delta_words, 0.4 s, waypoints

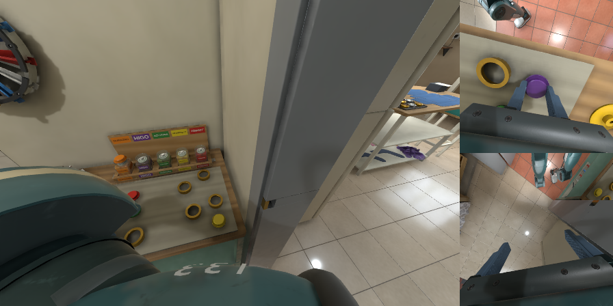R 354 100 86, 0 100 0, -88 0 48, 110. L -406 532 202, 0 100 -1, -97 -1 -24, 38. Base. Head 29 40. Camera 1391, 0 65 76, 100 0 0

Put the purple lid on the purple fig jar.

R right 0 L left 1 up 46 away 75 tipaway 0 close 10 B500500500
